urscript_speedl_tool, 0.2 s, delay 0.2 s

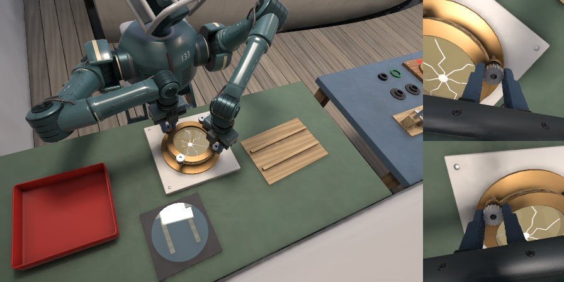R -70 711 499, 0 100 0, 85 0 53, 26. L 98 712 432, 0 100 0, 70 0 -72, 27. Base. Camera 1652, 10 84 53, 99 -11 0

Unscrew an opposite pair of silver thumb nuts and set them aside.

speedl(in_tool([0.004, -0.001, 0.000, 0.00, 0.00, 1.14]), a=5) # right
rq_move(160) # right
speedl(in_tool([0.003, 0.000, 0.002, 0.02, -0.02, 1.14]), a=5) # left
rq_move(158) # left
set_base([0.000, 0.000, 0.00])
